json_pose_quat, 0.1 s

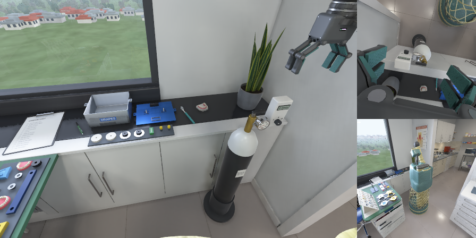R 576 -456 450, 0 0 -100, 0 100 0, 112. Base. Head -5 40. Camera 136 -8 656, 76 -7 -65, -9 -100 0
{"arm": {"position": [0.576, -0.456, 0.450], "rotation": [0.001, 0.000, -1.000, 0.001], "gripper": 0.112}, "base": [0.000, 0.000, 0.000], "head": [-0.091, 0.700]}

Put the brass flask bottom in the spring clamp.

{"arm": {"position": [0.574, -0.457, 0.450], "rotation": [0.000, 0.000, -1.000, 0.000]}, "base": [0.027, 0.001, 0.045], "head": [-0.093, 0.700]}
